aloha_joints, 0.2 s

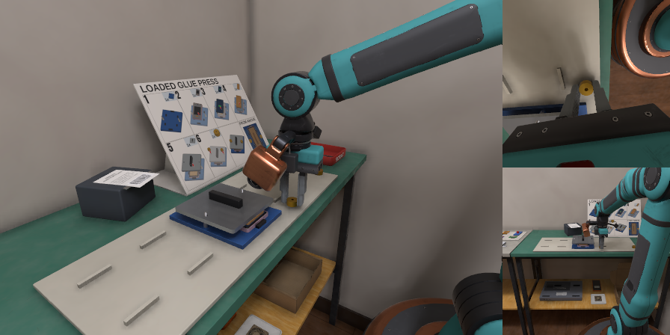R joints -4 -14 127 0 67 -86, 483 28 30, 0 0 -100, -100 1 0, 25. Camera 321 574 321, 40 -84 -36, -90 -43 -1
[-0.065, -0.247, 2.219, 0.001, 1.169, -1.499, 0.23]

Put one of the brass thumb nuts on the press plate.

[-0.104, -0.239, 2.138, 0.001, 1.244, -1.645, 0.18]
